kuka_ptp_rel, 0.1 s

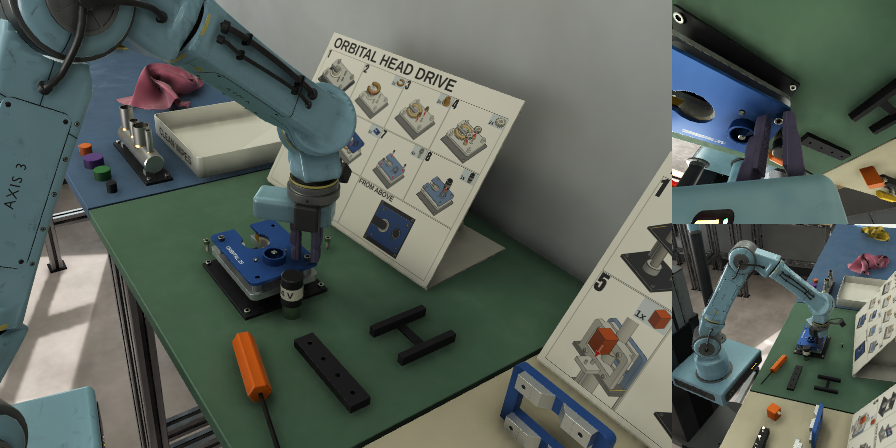R joints -36 23 -17 106 -8 60 124, 491 187 69, 0 0 -100, 82 -57 1, 16. Torso joints 424. Base. Camera 221 -458 542, 36 77 -52, 92 -40 5

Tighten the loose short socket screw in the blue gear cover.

PTP_REL {A1 1.90, A2 -0.26, A3 2.56, A4 -0.23, A5 -1.29, A6 0.20, A7 -9.68}
